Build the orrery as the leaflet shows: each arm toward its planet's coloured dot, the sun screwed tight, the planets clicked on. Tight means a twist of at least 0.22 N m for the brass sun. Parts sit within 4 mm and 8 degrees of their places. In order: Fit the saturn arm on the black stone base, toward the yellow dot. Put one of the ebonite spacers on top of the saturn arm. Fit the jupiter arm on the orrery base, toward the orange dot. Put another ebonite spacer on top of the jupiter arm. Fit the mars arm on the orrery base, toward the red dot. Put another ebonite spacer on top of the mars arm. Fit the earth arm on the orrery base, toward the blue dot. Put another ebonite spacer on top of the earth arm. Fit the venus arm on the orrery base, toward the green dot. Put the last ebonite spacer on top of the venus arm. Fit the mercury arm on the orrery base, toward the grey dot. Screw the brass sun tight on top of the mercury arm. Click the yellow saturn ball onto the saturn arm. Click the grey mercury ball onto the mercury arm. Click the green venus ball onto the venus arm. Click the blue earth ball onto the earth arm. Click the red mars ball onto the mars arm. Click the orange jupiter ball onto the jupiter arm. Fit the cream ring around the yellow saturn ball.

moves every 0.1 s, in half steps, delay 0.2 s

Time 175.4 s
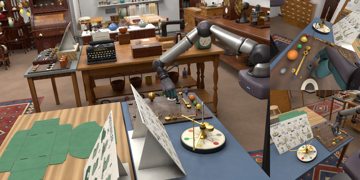C521 R550674642534594501504500400023t515521625i515574626m506543574r490540566l479539559e600577668

R508518499
hold
hold
hold
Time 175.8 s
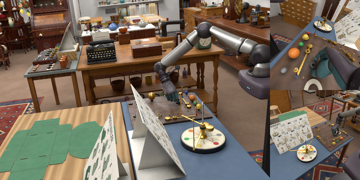C521 R552677642534594502504500400022t515521625i515574626m506543574r490540566l479539559e600578668

Rt500506500i500494500
hold
Rt500506500i500494500
Rt499506500i500494500
Rt499506500i500494500
Rt499507499i500494500
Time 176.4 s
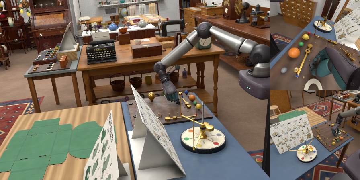C521 R552677642534594502504501400015t516525625i515568626m506543574r490540566l479539559e600578668

Rt499504499i500497499
Rt500508497i501493497m500500498r500500498l500500499
R502488498t500509497i501492497m500500497r500500497l500500497
R502460496t500510497i501491498
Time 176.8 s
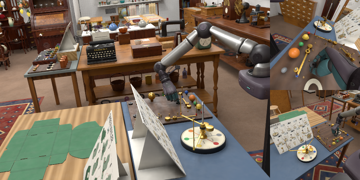C521 R552677642534594502504500400012t516527625i515565626m506543574r490540566l479539559e600578668

R503422486500502500500t500507499i501494499m500500497r500500497
R506392470500504500500t500506499i501494499m500500497r500500497l500501498
R508376445500508500500m500500497r500501498
R511378423500510500500
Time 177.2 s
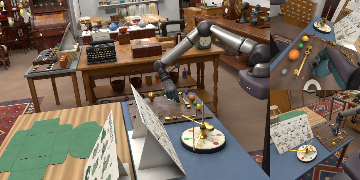C521 R552670641534594502504500400011t515528625i515565626m506544571r490540562l479539556e602572667

R515388401500514500500
R516398387500516500500
R518406378498518500500
R518410377498518500500
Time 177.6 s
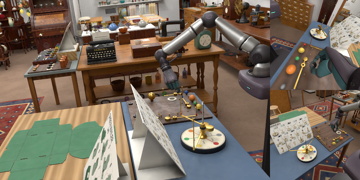C521 R553652629534594500498501400012t515528625i515565626m506544569r490541561l478540555e608558661

R517416373498518500500
R519420370500518500500
R519426364500518500500
R521434362500520500500
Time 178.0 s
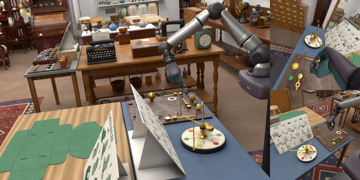C521 R555637610534594496488500401012t515528625i515565626m506544569r490541561l479540555e614547653

R520444358498520500500
R520452356498522500500
R520462352498522500500
R522470350500522500500
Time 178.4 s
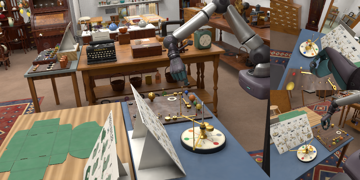C521 R558627588533594493478501402012t515528625i515565626m506544569r490541561l479540555e618539644

R522480348500522500500
R522488348498522500500t501507499
R522494350498522500500
R522498350498522500500
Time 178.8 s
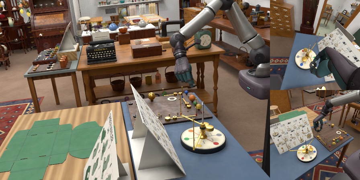C521 R561622564533594490467501406012t515528625i515565626m506544569r490541561l479540555e618535635

R519504368500520502500t501508498m500500499r499501499
R515512399500514502500i501492498m500500498l500500499
R512516435498510502500t501509498r500501498
Ri501491498m500501498l500501498
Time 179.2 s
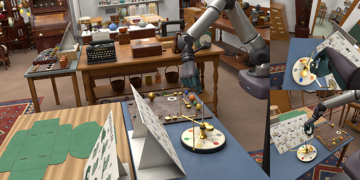C521 R564622542531594486457501410011t516528625i515565626m506544568r490541560l478540555e616534625

Rt501507498i501493498
Rt501506499i501494499m500501500l501500500
Rm500499501r500500501
Rt500506499l501499501
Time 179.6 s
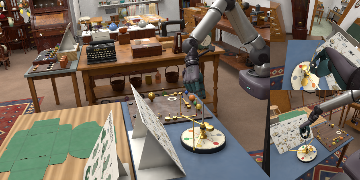C521 R565624535530594484454500411012t516528625i515565626m506545566r490542559l478541553e615535623

Rm500499501l500500501
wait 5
R502500504
hold
hold
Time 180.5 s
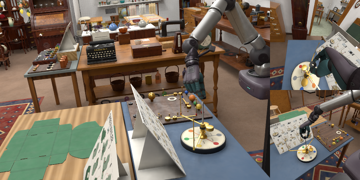C521 R565624536530594484454500411011t517528625i515565626m507543567r490542560l479540554e615535623

hold
R500512504502500498500
R500522504
R500528504
R500526504500500498500
R502522504
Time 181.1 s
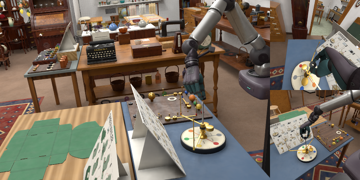C521 R564626536531594485454501411011t517528625i515565626m507543567r490542560l479540554e614536623

R502522502
R502536502
R502554502
R502580502
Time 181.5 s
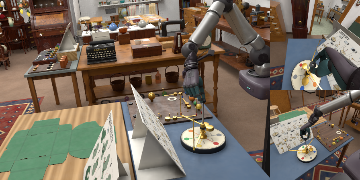C521 R564630536532594485454501411011t517528625i515565626m507543567r490542560l479540554e611537623

R502600502
R502612502
R502608502
R502588502
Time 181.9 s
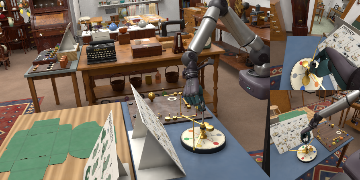C521 R564644536532593485454501411011t517528625i515565626m507543567r490542560l479540554e603544624

R502564502
R502538502
hold
hold
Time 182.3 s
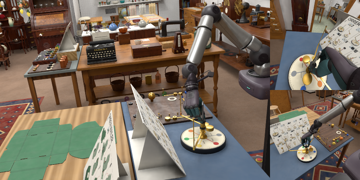C521 R564655536532593485454501411011t516528625i515565626m507543567r490542560l479540554e597551624

hold
hold
Rt499504499i500495499m500500501
Rt500501500i500498500m500500501
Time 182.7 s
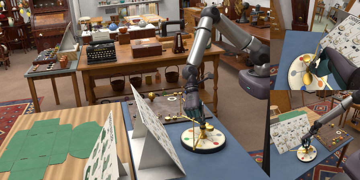C521 R564656536532594485454501411011t516528625i515565626m507543567r490542560l479540554e596551624

Rt500499500i500501500m500500499
Rt500497500i500503500m500500499
Rt500495500i500505500
Rt500492499i500508499m500500502r500500502l500500502
Rt499495499i500506499m500500505l500499504
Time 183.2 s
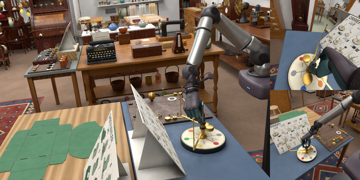C521 R564656536532594485454501411017t516524625i515569626m507543567r490542560l478540554e596551624

Ri500503499m500500506
R502496502t499500500m500500505r500500502
R502474502i500499500l500500501
R502444502r499500502l501500501
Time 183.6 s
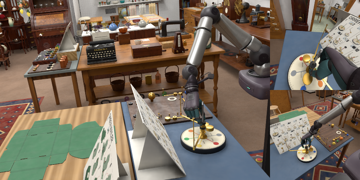C521 R564656536532594485454501411023t515520624i515573625m507543573r490542562l478539558e596551624

R502408502
R500382502r500499502
R492374505500496500500
R479384511500490500500
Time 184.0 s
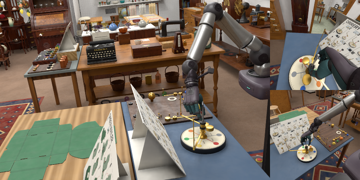C521 R564645536532594485454501411023t515520624i515573625m507543574r490542564l479539559e603544624

R445436522500480500500r500499501
R414490534500468500500
R391538544500460498500
R383560552500456500500
